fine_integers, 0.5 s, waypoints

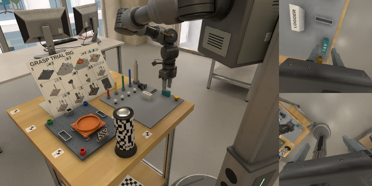R 330 -202 489, 0 0 -100, 0 -100 0, 110. L 393 146 64, 0 0 -100, 47 -88 0, 40. Base. Camera -428 604 601, 80 -28 -53, -34 -94 -1
32978,-20189,48901,-31390,0,-31,11000,39319,14571,6378,-30448,-7674,-18,4007,0,0,0

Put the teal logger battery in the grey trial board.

32983,-20178,48900,-31392,0,-58,11000,39208,14897,3706,-30393,-7872,-15,4007,0,4,-4
